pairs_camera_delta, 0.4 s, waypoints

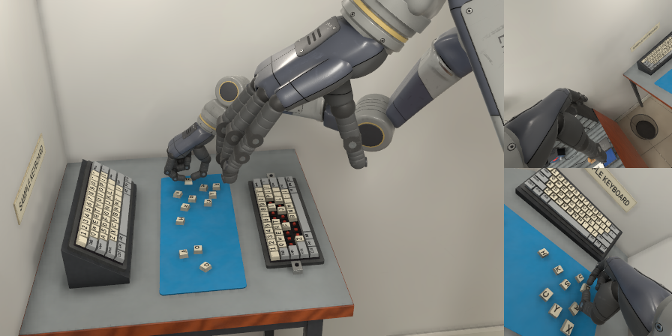R -146 29 1333, 0 85 53, -98 10 -15, 3, tips 18 33 107, 18 58 108, 7 43 68, -10 40 61, -21 39 54. L 40 -10 545, 0 85 52, 100 -1 1, 96, tips 15 12 123, 21 -106 124, 4 -106 125, -13 -107 122, -28 -104 102. Base. Camera 750, 0 -85 -52

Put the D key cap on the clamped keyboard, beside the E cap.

R: position x=+77 y=+25 z=-57 rotation rx=-0.6 ry=-26.6 rz=-16.0 grip=-3 thumb thumb_x=+0 thumb_y=+6 thumb_z=-3 index index_x=+1 index_y=-6 index_z=-3 middle middle_x=+0 middle_y=+0 middle_z=-4 ring ring_x=+0 ring_y=+1 ring_z=-4 little little_x=+0 little_y=+1 little_z=-3 | L: position x=+0 y=+0 z=+0 | base forward=+0 left=+0 turn_left=+0.0
